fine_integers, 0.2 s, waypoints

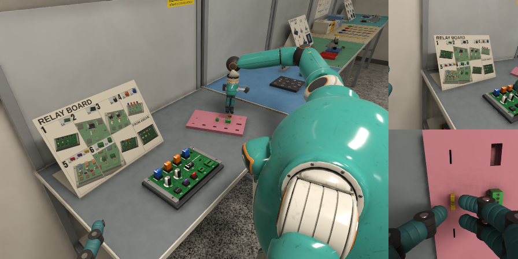R 418 -504 59, -2 3 -100, -20 98 3, 11, tips 0 -15 145, 12 13 146, -12 13 146. L 349 479 326, 76 -64 -7, -64 -77 6, 126, tips 0 75 145, 12 -74 147, -12 -74 147. Base. Camera 61 555 664, 40 -74 -55, -88 -47 -1
41818,-50408,5948,3213,-31094,-464,1098,0,-1475,14507,1152,1344,14627,-1151,1322,14602,34868,47867,32612,18882,-6301,17240,12610,0,7515,14544,1152,-7410,14652,-1151,-7410,14652,0,0,0

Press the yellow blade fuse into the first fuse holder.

41855,-50265,4649,3116,-31098,-449,1081,0,-1478,14502,1152,1356,14623,-1151,1333,14598,34855,47855,32561,18898,-6217,17243,12610,0,7516,14543,1151,-7410,14652,-1152,-7410,14652,37,-28,-5
